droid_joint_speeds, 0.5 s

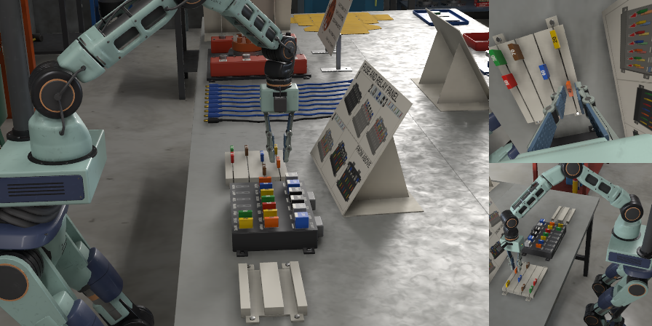R joints -16 51 22 82 -22 52 -46, 528 288 855, -1 0 -100, 100 0 -1, 23. Torso joints 351. Base. Camera 387 -1618 1558, 2 93 -36, 100 -4 -3

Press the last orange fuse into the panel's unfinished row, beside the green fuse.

[0.00, 0.01, -0.01, 0.02, -0.01, -0.04, 0.01, 1.00, 0.000, 0.000, 0.000, 0.000]
